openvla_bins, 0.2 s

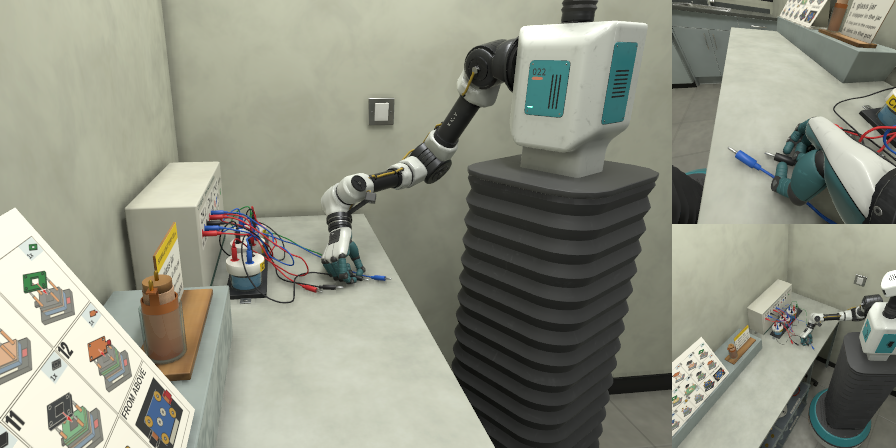R 52 140 1174, 43 90 7, -46 29 -84, 5, tips 18 32 106, 18 61 107, 6 44 74, -10 40 66, -21 39 59. Base. Camera 512, 0 -95 -33

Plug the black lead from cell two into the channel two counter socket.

128 128 128 128 128 128 6 128 129 128 128 128 128 128 128 128 128 128 128 128 128 128 128 128 128
